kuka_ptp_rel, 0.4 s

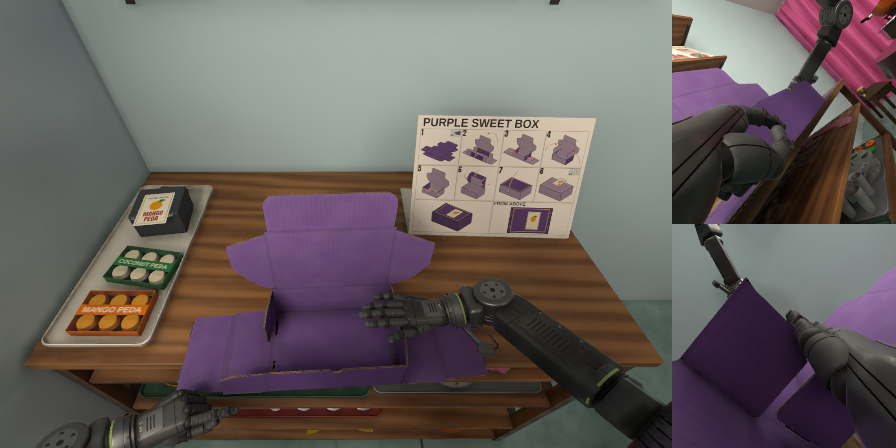R joints 21 42 -44 82 126 -65 -96, 408 -115 861, -8 60 -80, 1 80 60, 25, tips 48 87 61, 22 121 82, 3 129 85, -15 122 82, -35 104 67. L joints -35 36 3 102 125 -60 -111, 271 209 839, 26 -62 -74, -29 68 -67, 0, tips 28 -66 79, 24 -93 102, 5 -34 54, -8 -31 50, -18 -32 46. Torso joints 800. Base. Camera 130 1 1471, 69 -1 -72, -1 -100 0

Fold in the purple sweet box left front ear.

R: PTP_REL {A1 0.06, A2 -0.05, A3 -0.01, A4 -0.09, A5 -0.01, A6 -0.04, A7 0.01}
R: GRIP(32.8)
R: SET_thumb({thumb_x -1.0, thumb_y -0.2, thumb_z 0.9})
R: SET_little({little_x 0.3, little_y -0.2, little_z 1.2})
L: PTP_REL {A1 3.68, A2 1.13, A3 -1.39, A4 -2.08, A5 -0.25, A6 -0.86, A7 1.80}
